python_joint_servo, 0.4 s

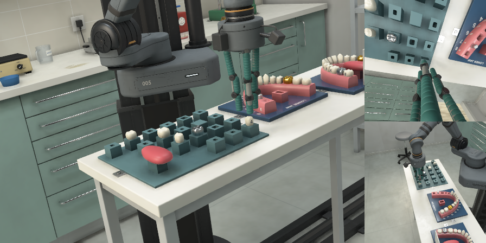R joints 32 -81 27 100 -17 62 127, 434 191 48, 0 -1 -100, -100 8 0, 27. Torso joints 754. Base. Camera 1458 -62 390, -94 9 -32, 14 98 -14
arm.servo_j([0.567, -1.418, 0.477, 1.752, -0.294, 1.080, 2.209])
arm.gripper.move(0.027)
torso.move(0.754)
base.move(0.000, 0.000, 0.000)

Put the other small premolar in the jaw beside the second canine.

arm.servo_j([0.570, -1.423, 0.480, 1.757, -0.293, 1.070, 2.215])
